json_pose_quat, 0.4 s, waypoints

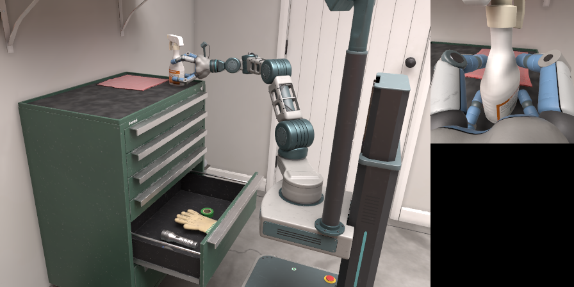R 732 -332 676, 97 23 -9, 10 -70 -71, 80, tips 0 -42 158, 44 0 158, 0 57 157, -59 0 157. Camera -118 1215 1006, 36 -86 -37, -92 -40 2
{"arm": {"position": [0.732, -0.332, 0.676], "rotation": [0.328, -0.710, 0.204, -0.589], "gripper": 0.080, "thumb": [0.000, -0.042, 0.158], "index": [0.044, 0.000, 0.158], "middle": [0.000, 0.057, 0.157], "ring": [-0.059, 0.000, 0.157]}}

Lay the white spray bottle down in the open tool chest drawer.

{"arm": {"position": [0.732, -0.332, 0.675], "gripper": 0.047, "thumb": [0.000, -0.007, 0.143], "index": [-0.004, 0.000, 0.133], "middle": [0.000, 0.005, 0.139], "ring": [-0.008, 0.000, 0.141]}}
